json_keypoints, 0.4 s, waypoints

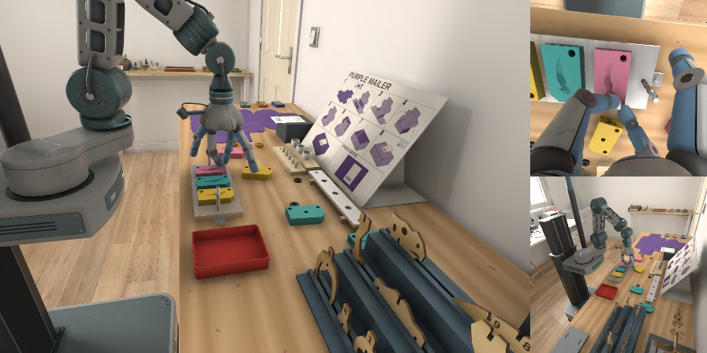R 431 106 849, 0 0 -100, 63 78 0, 3, tips 0 -11 157, 97 0 156, 0 11 157, -97 0 156. Base. Camera 357 -639 1186, 23 86 -46, 97 -23 5
{"arm": {"points": [431.0, 105.5, 969.2, 423.7, 97.1, 849.2, 438.1, 114.9, 849.2], "thumb": [0.0, -11.0, 156.6], "index": [97.3, 0.0, 155.6], "middle": [0.0, 10.8, 157.3], "ring": [-97.3, 0.0, 156.0]}, "base": [0.0, 0.0, 0.000]}

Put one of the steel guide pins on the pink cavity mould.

{"arm": {"points": [432.3, 106.3, 987.7, 423.1, 94.9, 867.7, 441.3, 118.6, 867.8], "thumb": [0.0, -14.3, 156.7], "index": [97.4, 0.0, 155.6], "middle": [0.0, 14.3, 157.5], "ring": [-97.9, 0.0, 155.9]}, "base": [-0.1, 0.0, 0.000]}
